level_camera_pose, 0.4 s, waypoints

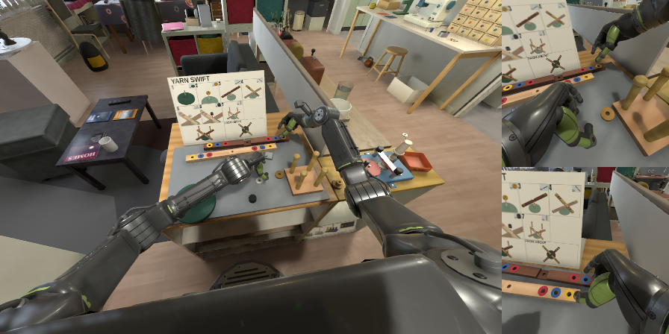R 134 509 586, -57 82 -2, -1 2 100, 28, tips 15 17 125, 15 76 125, 6 44 74, -10 40 66, -21 39 60. L 62 546 397, 55 83 7, 11 1 -99, 29, tips 16 -16 107, 16 -78 108, 6 -44 74, -10 -40 66, -22 -39 60. Head -9 53. Camera 624, 0 80 60, 100 0 0
R534627396443582498499502600028t500500500i500500500m500500500r500500500l500500500 L515636349555583507511501401029t500500500i500500500m500500500r500500500l500500500 E500500

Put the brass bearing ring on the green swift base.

R535640406450587501502501600027m500499500 L528647352550587503507499400029r500500501
